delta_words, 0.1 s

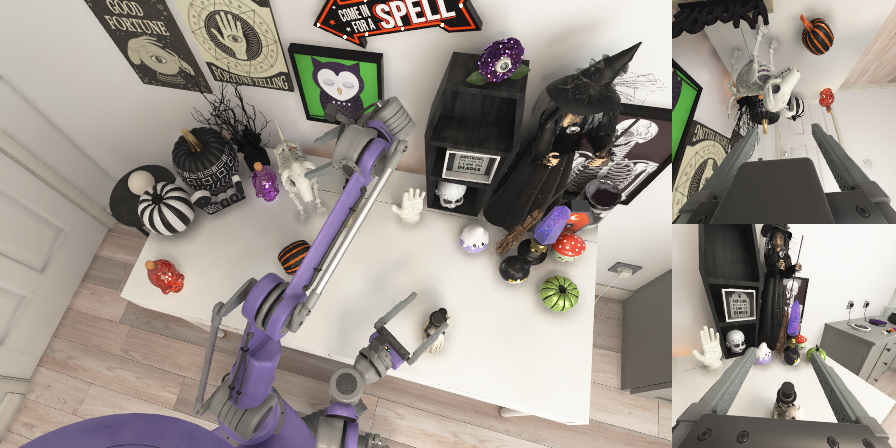R 88 968 238, 74 16 65, 66 0 -75, 80. L -145 834 566, -72 68 16, -21 1 -98, 80. Camera 1213, -10 90 43, 99 11 0

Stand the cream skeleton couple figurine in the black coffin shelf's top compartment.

R left 17 down 44 away 7 cw 14 L left 7 up 6 near 1 tipaway 0
